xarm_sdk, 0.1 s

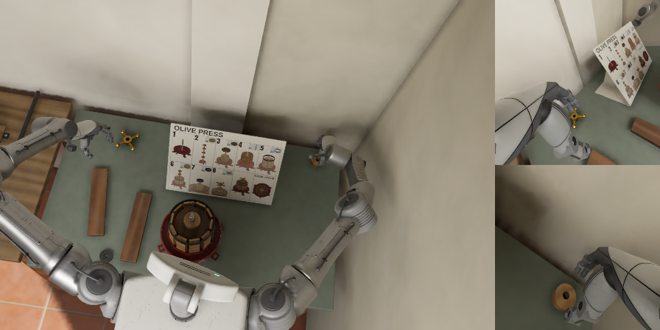R 797 -428 70, 0 0 -100, 100 -1 0, 71, tips 12 8 134, 26 94 135, 7 95 135, -11 43 71. L 612 396 214, -14 -24 -96, -86 51 0, 71, tips 12 -7 134, 26 -95 135, 7 -94 135, -11 -43 71. Base. Camera -123 -39 1769, 43 -5 -90, 11 -99 11
right.set_servo_cartesian([797.3, -427.8, 70.2, -179.9, 0.1, 89.3])
right.set_gripper_position(579)
right.move_thumb(11.6, 7.7, 133.7)
right.move_index(26.1, 94.0, 134.9)
right.move_middle(6.5, 95.0, 134.7)
right.move_ring(-10.7, 43.0, 71.2)
left.set_servo_cartesian([611.8, 396.0, 213.8, -180.0, -16.1, -120.6])
left.set_gripper_position(584)
left.move_thumb(11.5, -7.1, 133.6)
left.move_index(25.7, -94.6, 135.2)
left.move_middle(7.0, -94.5, 135.4)
left.move_ring(-10.6, -43.4, 71.1)
base.move(0.0, 0.0, 0.0)

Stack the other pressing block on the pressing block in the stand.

right.set_servo_cartesian([797.3, -427.7, 69.0, -179.9, 0.1, 89.3])
right.move_thumb(11.2, 8.0, 133.7)
right.move_index(26.0, 93.7, 134.9)
right.move_middle(6.5, 95.1, 134.7)
right.move_ring(-10.7, 43.0, 71.3)
left.set_servo_cartesian([611.8, 396.1, 213.7, -179.9, -16.1, -120.6])
left.set_gripper_position(588)
left.move_thumb(11.3, -7.4, 133.6)
left.move_index(25.7, -94.2, 135.2)
left.move_middle(7.0, -95.2, 134.7)
left.move_ring(-10.6, -43.6, 71.0)
